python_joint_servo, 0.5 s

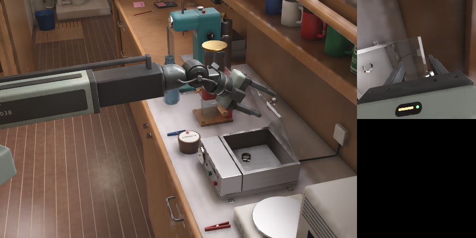R joints 42 158 -5 -31 -84, 708 -609 1103, 61 -61 -52, 36 -37 86, 67. Torso joints 734. Camera -412 -986 1750, 73 45 -52, 51 -86 -3
arm.servo_j([0.734, 0.158, -0.086, -0.545, -1.465])
arm.gripper.move(0.067)
torso.move(0.734)

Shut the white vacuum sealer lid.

arm.servo_j([0.732, 0.127, -0.081, -0.570, -1.464])
arm.gripper.move(0.066)
